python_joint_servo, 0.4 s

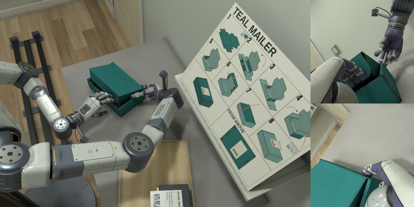R joints 67 27 -88 52 135 -57 15, 613 -61 83, -57 74 -37, 78 33 -53, 96, tips 15 -12 123, 24 105 125, 6 107 125, -10 40 67, -21 39 60. L joints 36 16 -96 106 -51 -96 94, 466 -23 69, 75 3 -66, -66 -3 -75, 54, tips 15 -12 124, 21 -80 126, 4 -82 125, -13 -82 122, -27 -84 110. Torso joints 746. Base. Camera 170 -659 1096, 37 41 -83, 74 -67 0
right.servo_j([1.172, 0.475, -1.527, 0.902, 2.360, -0.999, 0.265])
right.gripper.move(0.096)
right.move_thumb(0.015, -0.012, 0.123)
right.move_index(0.024, 0.105, 0.125)
right.move_middle(0.006, 0.107, 0.125)
right.move_ring(-0.010, 0.040, 0.067)
right.move_little(-0.021, 0.039, 0.060)
left.servo_j([0.624, 0.283, -1.671, 1.845, -0.893, -1.682, 1.649])
left.gripper.move(0.054)
left.move_thumb(0.015, -0.012, 0.124)
left.move_index(0.021, -0.080, 0.126)
left.move_middle(0.004, -0.082, 0.125)
left.move_ring(-0.013, -0.082, 0.122)
left.move_little(-0.027, -0.084, 0.110)
torso.move(0.746)
base.move(0.000, 0.000, 0.000)

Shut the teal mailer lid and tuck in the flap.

right.servo_j([1.175, 0.471, -1.531, 0.899, 2.359, -1.009, 0.275])
right.move_middle(0.005, 0.099, 0.126)
right.move_ring(-0.011, 0.040, 0.067)
left.servo_j([0.611, 0.284, -1.668, 1.834, -0.879, -1.672, 1.657])
left.move_index(0.020, -0.082, 0.126)
left.move_ring(-0.013, -0.081, 0.122)
left.move_little(-0.027, -0.083, 0.110)
